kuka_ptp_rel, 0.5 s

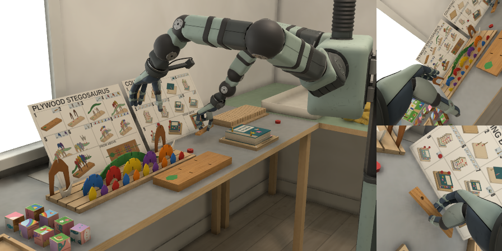R joints 107 9 -8 79 -10 8 -6, 612 -294 53, -1 0 -100, 100 -3 -1, 17, tips 13 25 104, 20 55 105, 6 54 105, -8 34 50. L joints 148 61 37 92 50 -22 -79, 530 372 325, 0 0 -100, -91 41 1, 81, tips 13 10 103, 18 -89 104, 3 -89 105, -11 -90 102. Torso joints 748. Base. Camera -111 1612 694, 37 -88 -30, -92 -39 0

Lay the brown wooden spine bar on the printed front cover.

R: PTP_REL {A1 6.13, A2 3.25, A3 -8.14, A4 9.48, A5 -19.85, A6 -1.44, A7 -23.68}
R: GRIP(3.0)
R: SET_ring({ring_x 0.0, ring_y 1.0, ring_z -1.9})
